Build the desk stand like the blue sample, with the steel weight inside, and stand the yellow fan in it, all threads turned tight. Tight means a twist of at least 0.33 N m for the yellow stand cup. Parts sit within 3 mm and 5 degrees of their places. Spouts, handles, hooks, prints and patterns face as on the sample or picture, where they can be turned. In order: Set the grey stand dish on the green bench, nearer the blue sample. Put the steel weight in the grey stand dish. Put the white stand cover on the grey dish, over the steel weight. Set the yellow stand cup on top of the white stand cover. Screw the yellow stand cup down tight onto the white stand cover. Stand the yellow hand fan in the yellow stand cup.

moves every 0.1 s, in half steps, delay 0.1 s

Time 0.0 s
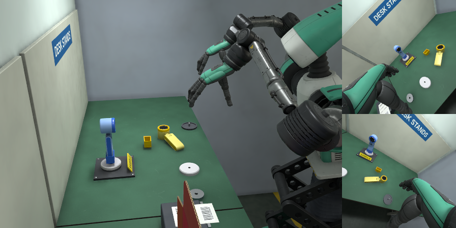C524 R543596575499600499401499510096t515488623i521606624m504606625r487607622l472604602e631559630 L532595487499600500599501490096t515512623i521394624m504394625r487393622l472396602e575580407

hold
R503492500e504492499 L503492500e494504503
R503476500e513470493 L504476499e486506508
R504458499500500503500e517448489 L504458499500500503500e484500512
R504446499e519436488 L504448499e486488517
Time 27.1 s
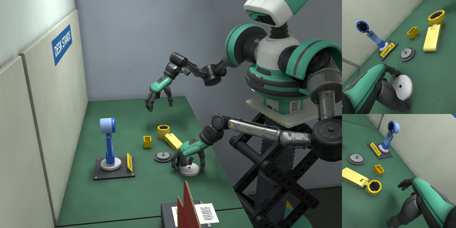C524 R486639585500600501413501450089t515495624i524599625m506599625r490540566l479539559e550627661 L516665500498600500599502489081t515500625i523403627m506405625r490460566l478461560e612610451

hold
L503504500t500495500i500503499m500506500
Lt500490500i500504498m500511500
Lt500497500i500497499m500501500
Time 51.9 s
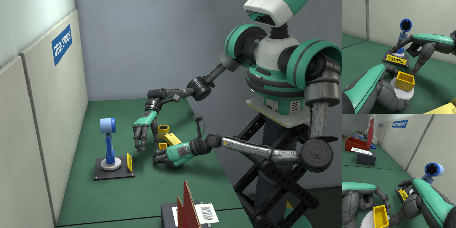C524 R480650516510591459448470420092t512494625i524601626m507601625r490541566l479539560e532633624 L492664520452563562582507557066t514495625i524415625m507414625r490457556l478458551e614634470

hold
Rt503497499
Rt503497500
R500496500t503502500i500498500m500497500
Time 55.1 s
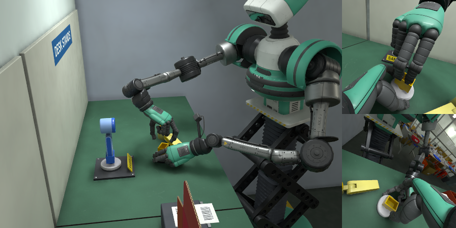C524 R492646521501600501597500476047t515515625i523578626m506577625r490540566l478539560e516598588 L492664520452563562582507557066t515495625i523415625m507414625r490457556l478458551e614634470

R500540500499508501500t501509499i500496499m500496499r500500499l501500499
R501534501500506500500t500503500i500496500m500497500r501500500l501500500
R500522500t500504500r500500501
R501514499t500506499i500496500m500496500r500500499
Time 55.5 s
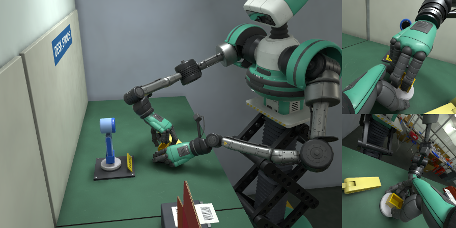C524 R492653521500600500596500471039t515520625i523574626m506573625r490540566l479539559e517602589 L492664520452563562582507557066t515495625i523415625m507414625r490457556l478458551e614634470

Rt500501500i500499500m499500500r499500500
R500502500t500499500m500501500
hold
hold
Rt500503500i500497500m500497500
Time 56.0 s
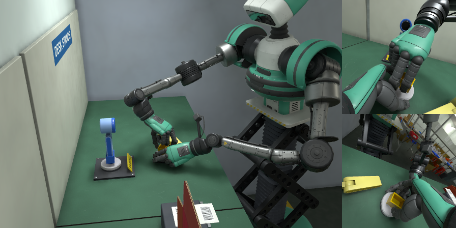C524 R492654521500600500596500471037t515521624i523573625m506573625r490540566l479539560e517602589 L492664520452563562582507557066t515495625i523415625m507414625r490457556l478458551e614634470

R500500500500502500500t500508500i500491500m500492500
R500500500500504500500t500512500i500488500m500488500
R500500500500506500500t500503499i500498499m500498499
R500500500500510500500t501515495i499494497m500495497r500500498l500500498
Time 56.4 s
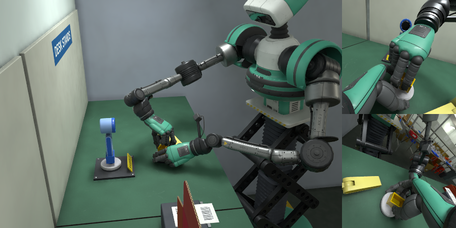C524 R492654521500600500595500468027t515525625i524567626m506567625r490540566l479539559e517603590 L492664520452563562582507557066t515495625i523415625m507414625r490457556l478458551e614634470

R499504501500522500500t503531488i498487495m499489494r500500497
R500508500500536500500t505539482i498481493m499483492l501500497
R500512500500556503500t505537483r500500497
R500514500501570501500t505538483i497480493m499481492r500500497l501501497
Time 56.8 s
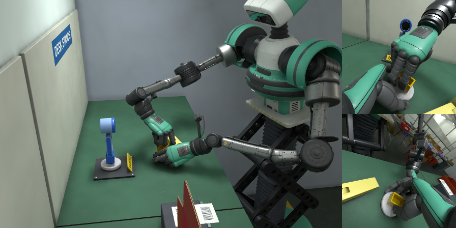C524 R492655521499600500580501440023t514528623i525566625m507567624r490540562l479539556e516607598 L492664520452563562582507557066t514495625i523415625m507414625r490457556l478458551e614634470

R501512501500570500500
R500512500500562500500t506538483r500500497l500500498
R500514500500558500500l500500498
R500514500500556500500r500501497l500500498
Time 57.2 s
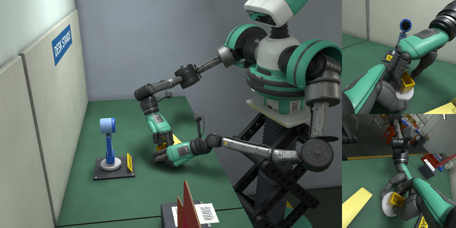C524 R492655521500600500551500414023t514528624i524565625m506567624r490540559l479540554e517614612 L492664520452563562582507557066t514495625i523415625m507414625r490457556l478458551e614634470

R500512500500556500500
R499512501500556500500r500501498l500501498
R499514501500556500500
R497514500500556500500t510538482i497482494r500501499l500501499
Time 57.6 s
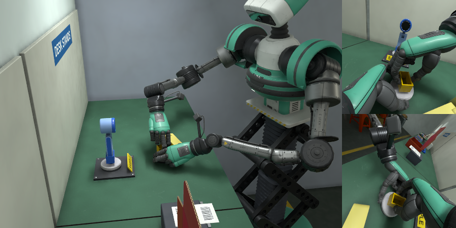C524 R492655521500600500513500401023t510528623i524564624m507567624r490541557l478541551e519617621 L492664520452563562582507557066t514495625i523415625m507414625r490457556l478458551e614634469

R497514500503556500500
R496514501503556500500t513538482r500502499l500501500
R496514501501558501500
R494514503501556501500t516539482i498485494m498480491
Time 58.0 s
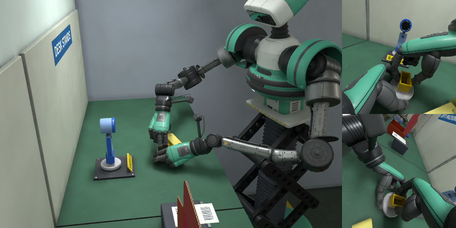C524 R492655520500600500475500403022t507528623i523563624m507568625r490543556l478542551e521619624 L492664520452563562582507556066t514495625i523415625m507413625r490457556l478458551e614634469

R494514503501538499500
R493514504501520499500t519539482m498478491 Lt504477499m500514497
R494514506503512500500
R494514506503510500500t521540481
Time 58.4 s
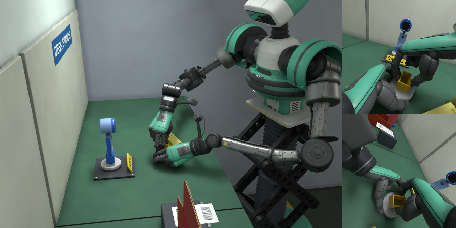C524 R492655520500600499458499409022t506528623i524562624m509568625r490543556l478542551e522621624 L492664520453563562582507556066t514495625i523415625m507413625r490457556l478458551e614634469

R496514504503510500500
R496516504503510500500
Rt522540480m496477490
Lt505476499
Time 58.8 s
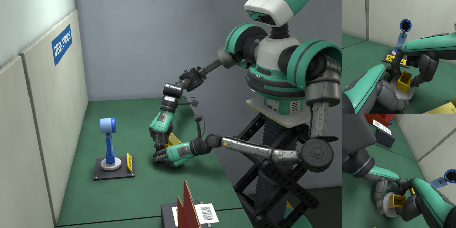C524 R492655520499600499455499411022t507528623i524562624m508568625r490543556l478542551e522621624 L492664520453563562582507556066t514495625i523415625m507413625r490457556l478458551e614634469

hold
R497500500500500500500t522540480m500478490 L497500500500500500500
hold
R499502499
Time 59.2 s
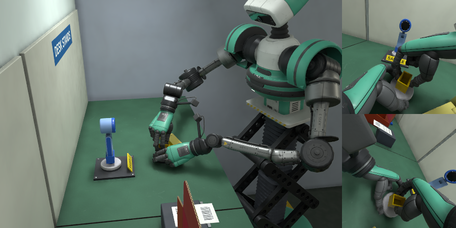C524 R492655520499600499457499410023t510528623i523564624m507568625r490543556l478542551e522621624 L492664520453563562583507555066t514495625i523416625m507414625r490457556l478458551e613634469

Ri497483494
L500502500t506475499i498511500
Lt506478499i499510499m499512497
Lt503490500i499504500m500506499
L500500500t500501500i500500499m501500500
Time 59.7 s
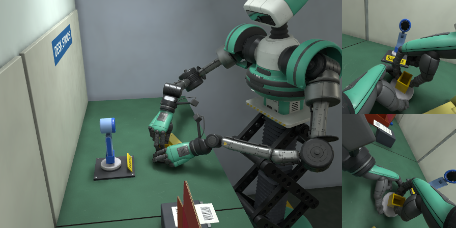C524 R492655520499600499456499410023t511528623i523564625m508568625r490543556l478542551e522621624 L492664520453563562583507555067t514496625i524415625m507413625r490457556l478458551e614634469

Li500499500m500499500
Rt516540480i498481493 Lt500501500i500498500m500499500
Rt507538482i498478492m498483492 L499498499t500501500i500497500m500497500
Lt500502500i499496500m500496500
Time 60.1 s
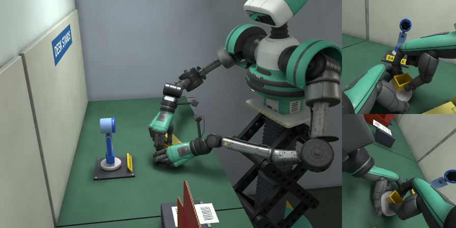C524 R492655520499600499456499410020t530529623i522567625m506561623r490543556l478542551e522621624 L492664519453563562583507556073t514500624i524413625m508412625r490457556l478458551e614634469

Rt497536483m499488494 L504492493t501508500i500488500m499489500r500502503l500501504
Rt496536483m500490495 L510484485t501512498i500486500m499487500r500501503l500501503
R500500500500508500500t494536484 L523468469499500499500t501508499m499490500r500502506l501502506
R500500500500520500500 L535452453494502497500t501502500i500495500r500501504l500501503
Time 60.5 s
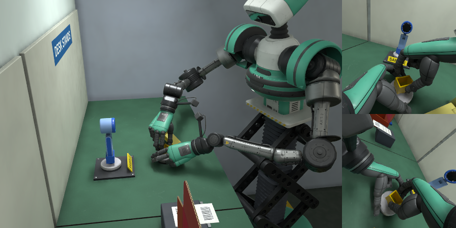C524 R492655520499600499454499411020t529529623i521567625m505561623r490543556l478542551e522621624 L494660516453563562582507556096t514511623i523399625m507398625r490458560l478460555e616632466

R499498501500538500500t493536483 L547448442487504493500t501498501l500500503
R499500501501556501500 L555456436479508487500r500500502l500500502
R500500500501566501500t493537483m501489495 L562464435471510481500r500500502l501501502
R500500500500570500500 L564468433464512479500r500500502l501500501
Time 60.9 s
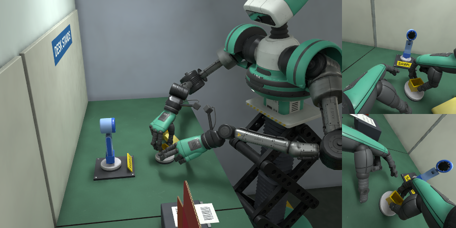C524 R492655520499600499425499433022t523529623i522568625m505564624r490543556l478542551e524625620 L506651502461575553585507552096t515509624i524397625m507397625r490459564l478461558e624617453

R499500499500570500500t495536483m501486494 L564472433460514475500r500500502l501500501
R499500499501568501500e511508445 L564474433458514474500
R500500500501556501500t498536483i499478492m500483492 L564474433458514474500
R501500501501540499500 L565474432458514474500r500501501
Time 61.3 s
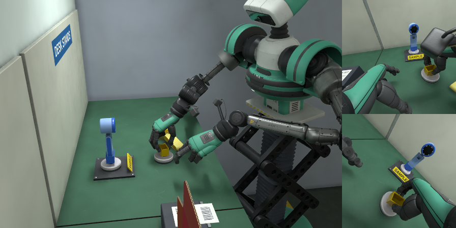C524 R492655520498600500403498475023t516529624i523567625m506567625r490543556l478542551e527627610 L520646487479593531590506542096t515509624i523397625m507397625r490459565l479461559e630602446

R501500501501524499500 L564476433460514475500
Ri496480493m498480492 L564476436464512479500
L556480443472510482500
Rt506537483i497481493 L546482453479506487500
